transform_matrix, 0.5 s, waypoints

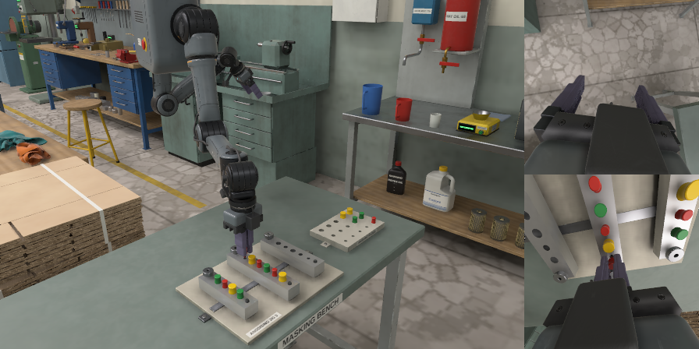R -28 -709 898, 0 0 -100, -94 -33 0, 11. L 430 202 1084, 57 0 -82, 0 -100 0, 94. Base. Camera -405 -1616 1526, 40 83 -39, 90 -44 -2
right matrix: 0.328 -0.945 0.001 -0.028 -0.945 -0.328 0.000 -0.709 0.001 -0.001 -1.000 0.898; gripper: 0.011
left matrix: 0.825 0.004 0.565 0.430 0.002 -1.000 0.004 0.202 0.565 -0.002 -0.825 1.084; gripper: 0.094
base: 0.000 0.000 0.000

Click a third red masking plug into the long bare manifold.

right matrix: 0.328 -0.945 0.002 -0.027 -0.945 -0.328 -0.001 -0.710 0.001 -0.001 -1.000 0.889; gripper: 0.000
left matrix: 0.825 0.004 0.565 0.430 0.002 -1.000 0.004 0.202 0.565 -0.002 -0.825 1.085
